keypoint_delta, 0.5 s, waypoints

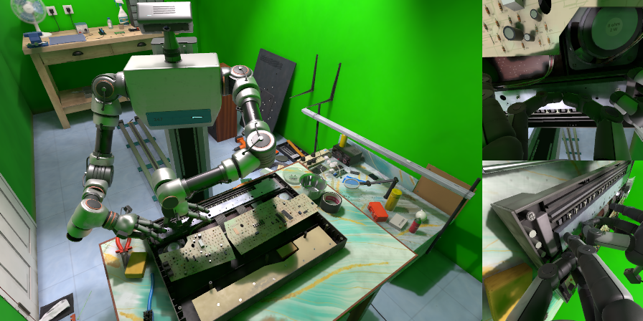R -307 818 614, 78 62 8, 58 -77 28, 0, tips 0 26 135, 23 10 155, 0 34 156, -23 9 155. L -218 826 666, 11 99 3, -95 12 -30, 0, tips 0 9 129, 23 -103 128, 0 -7 132, -23 -103 128. Base. Camera 882, 0 61 79, 100 0 0

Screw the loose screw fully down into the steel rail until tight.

R501505500499502500499503500t500507495i500479493m500488499r500500500 L500501499496500498504499501t500503500i500500500m500497500r500500500 B500500500
